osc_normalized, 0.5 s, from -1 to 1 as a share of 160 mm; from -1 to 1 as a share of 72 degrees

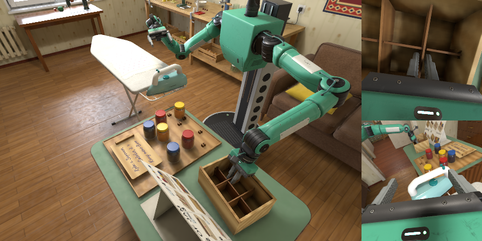R 557 -157 324, 4 96 -28, 99 -7 -10, 110. L 552 691 62, 35 3 -94, 10 -100 0, 13. Base. Camera 916 1042 803, -28 -69 -67, -93 38 -1

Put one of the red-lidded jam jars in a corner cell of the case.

[0.000, 0.000, 0.000, 0.000, 0.000, 0.000, -1.00, 0.004, -0.001, 0.119, 0.000, 0.000, 0.000, 0.68, 0.000, 0.000, 0.000]
